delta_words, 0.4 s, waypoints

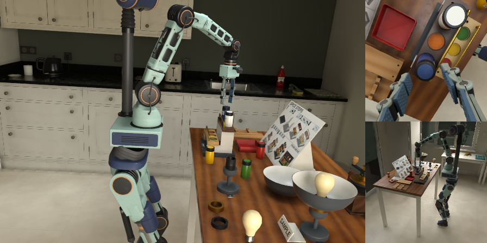R 256 361 1648, 1 100 0, -73 1 -68, 54. Base. Camera 624, 2 29 96, 100 -6 0

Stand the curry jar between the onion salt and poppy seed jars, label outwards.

R left 12 up 32 near 4 tipnear 1 ccw 28 tipright 1 open 36 B500500500
